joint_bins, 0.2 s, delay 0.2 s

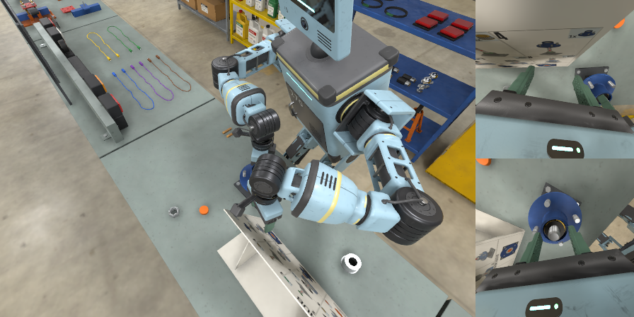R joints 115 -13 -84 82 91 -96 130, 377 158 150, 0 0 -100, -58 -82 0, 52. L joints 133 62 -98 107 -79 97 -137, 465 344 198, 0 1 -100, -2 -100 -1, 76. Torso joints 437. Base. Camera 653 605 882, -24 -55 -80, -92 40 0

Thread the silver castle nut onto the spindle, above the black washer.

132 127 133 125 131 124 127 120 128 128 128 128 128 128 128 176 128 128 128 128
